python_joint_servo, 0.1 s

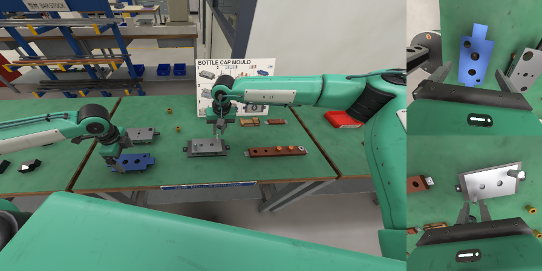R joints 98 16 -101 98 -84 80 -112, 538 19 98, 0 0 -100, -23 97 0, 24. L joints 94 87 -103 138 83 -83 -26, 361 375 69, 0 0 -100, 98 22 0, 107. Torso joints 613. Camera 130 16 550, 63 11 -77, 17 -98 0
right.servo_j([1.703, 0.275, -1.768, 1.710, -1.469, 1.395, -1.955])
right.gripper.move(0.024)
left.servo_j([1.646, 1.517, -1.805, 2.406, 1.451, -1.456, -0.455])
left.gripper.move(0.107)
torso.move(0.613)

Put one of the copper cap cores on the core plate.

right.servo_j([1.727, 0.365, -1.757, 1.770, -1.455, 1.417, -1.986])
right.gripper.move(0.029)
left.servo_j([1.646, 1.515, -1.804, 2.407, 1.451, -1.458, -0.452])
